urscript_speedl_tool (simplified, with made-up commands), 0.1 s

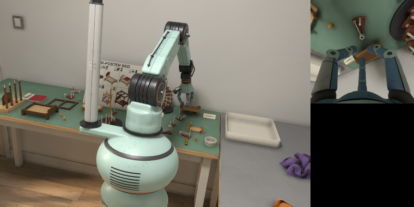R 253 694 1683, 15 98 14, -12 -12 98, 31, tips 0 -24 147, 20 11 147, -20 12 147. Base. Camera 795, 3 39 92, 100 -8 0

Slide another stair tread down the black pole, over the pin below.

speedl(in_tool([0.024, -0.012, 0.117, -0.04, 0.02, -0.04]), a=5)
rq_move(200)
set_thumb([0.000, 0.000, 0.000])
set_index([0.000, 0.000, 0.000])
set_middle([0.000, 0.000, 0.000])
set_base([0.000, 0.000, 0.00])
